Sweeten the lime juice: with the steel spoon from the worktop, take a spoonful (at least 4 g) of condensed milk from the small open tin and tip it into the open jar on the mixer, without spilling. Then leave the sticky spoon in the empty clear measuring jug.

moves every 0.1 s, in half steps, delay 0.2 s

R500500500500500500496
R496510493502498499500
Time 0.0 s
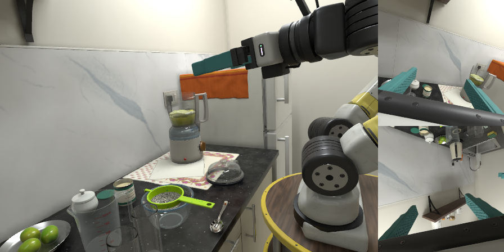C513 R552487466404511474527512405110e698505461 L510498373431512572572494569110e641505342

R488528484506494493489
R474550473509488488500
R465572460513484483492
R459586452514482479500
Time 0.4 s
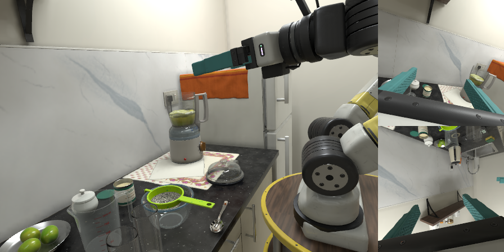C513 R549493463406516470533515407099e696503463 L510498373431512572572494569110e641505342

R457590450516480479492
R457592450516480479500e439452538
R459592452516480477492e429448533
R459592450516480477500
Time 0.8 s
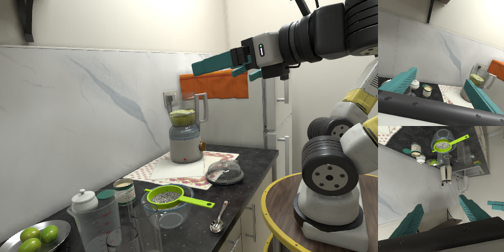C513 R540512452415534460548518414083e685493471 L510498373431512572572494569110e641505342

R459592450516480477492
R459590452516480479500
R458590454516480479492
R461590453516480477500
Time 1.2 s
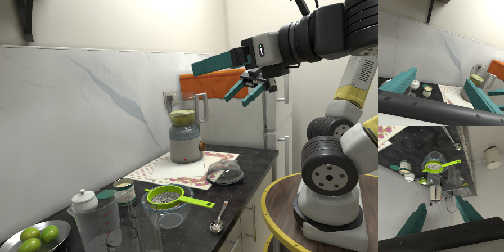C513 R531533442429553453564519425067e665481475 L510498373431512572572494569110e641505343

R461590451516480477492
R463590453516480479500
R462590455516480479494
R465592458516480479500
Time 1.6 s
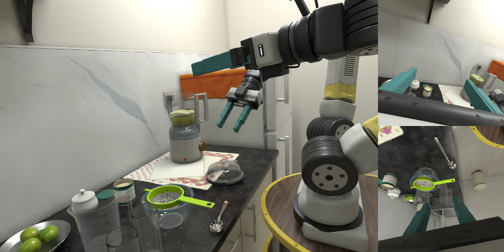C513 R521553431447569451577515439051e638472472 L510499373431512572572494569110e641505343

R472596464516482479497
R480600472515482481500
R487604480515482483500
R493604488515484483500
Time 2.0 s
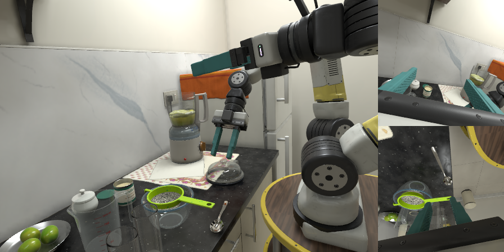C513 R515574423467582454587509452042e610470465 L510499373431512572572494569110e641505343

R500600494512484485500e402522464
R501584496509488488500e419524469
R503560497508492492497
R502532499505494495500
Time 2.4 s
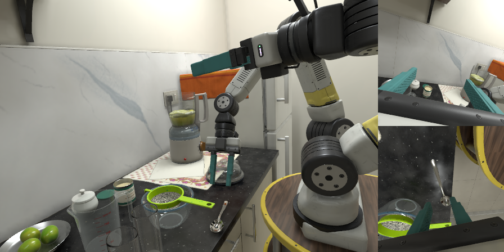C513 R513596421482589458593501463042e589475458 L509499373431512572572494569110e641505343

R502512501
R502500501500500500500
R504498501
hold
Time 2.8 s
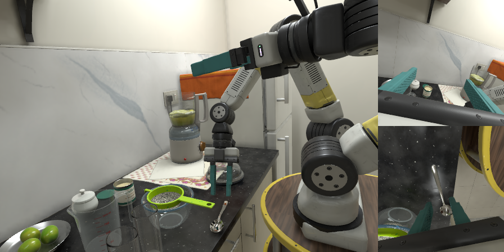C513 R513600421485590460594500466039e585476456 L510499373432512572572494569110e641505342

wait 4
R504496501
hold
hold
R504502499
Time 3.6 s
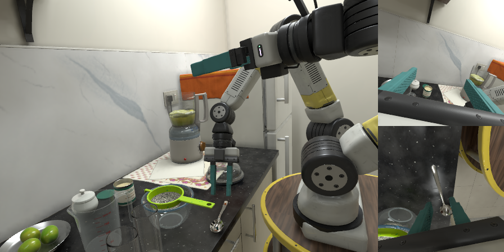C513 R513600421485590460594500466039e585476456 L509499373432512572572494569110e641505342

R504514501
R505528503
R505542503500498500500
R505548503
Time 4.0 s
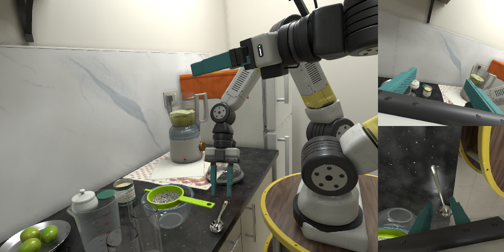C513 R514603421485590460594500466039e583477456 L509499373432512572572494569110e641505342

R506542502500498500500
R504532501
R502522499
R502516499
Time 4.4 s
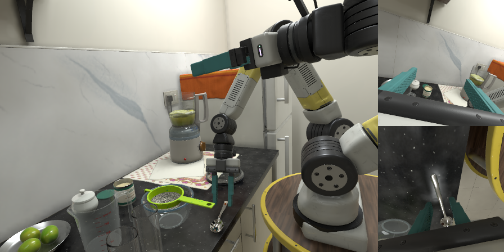C513 R514612422486591460594500467039e576481458 L509499373432512572572494569110e641505342

R502508501
hold
hold
R502500501500500500461
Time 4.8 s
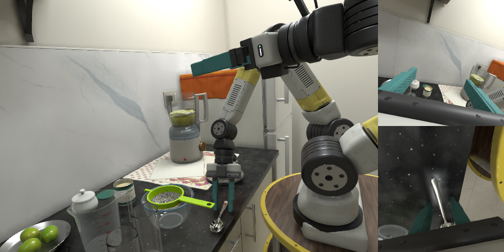C513 R514615421486590460595500467039e574482458 L510499373432512572572494569110e641505342

hold
hold
hold
hold
hold
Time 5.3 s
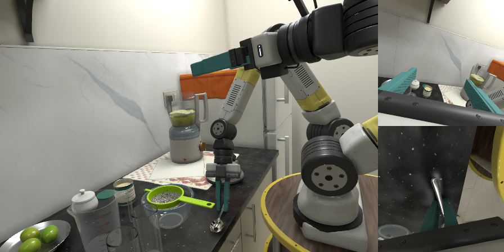C513 R514615422486591460595500467009e574482458 L509499373432512572572494569110e641505342

hold
hold
R507486514
R511470528
R517448546
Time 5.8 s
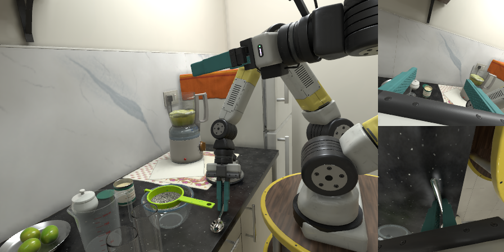C513 R514614423486591460594500467009e575481458 L509499373432512572572494569110e641505342

R520432557
R511418554502502501500
R497410543504502501500
R480406530508502500500
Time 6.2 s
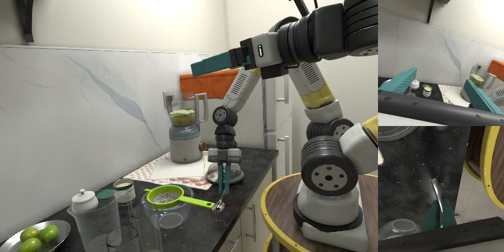C513 R517600433485591460594500467009e588475462 L510499373432512572572494569110e641505342

R463406523510502501500
R444418525512504503500
R428436531515506504500
R414460536520508503500
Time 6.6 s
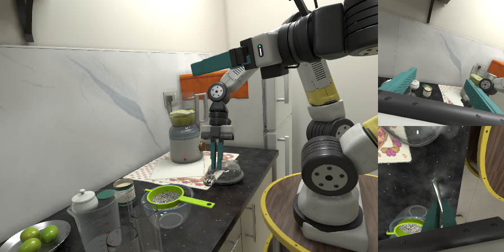C513 R509581439484593467594504465009e596473461 L510499373432512572572494569110e641505342

R407480540519508505500
R403492541521508506500
R402494543521510506500
R403494541521510507500
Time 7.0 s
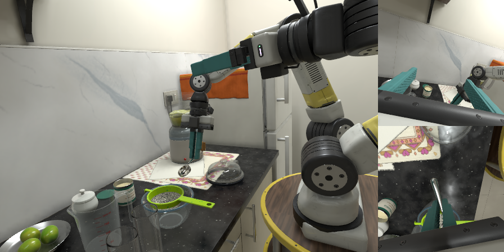C513 R489575448480596482591511461009e584477456 L509499373431512572572494569110e641505343

R404494543523508508500
R404494543523508506500
R404496543521508506500
R402498543521508507500
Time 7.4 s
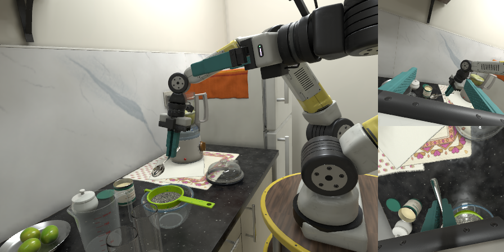C513 R467574457477597500588521457009e568485450 L510499373431512572572494569110e641505343

R404502543521508507500
R409508540521508507500
R416512538519508505500
R435512528515506504500
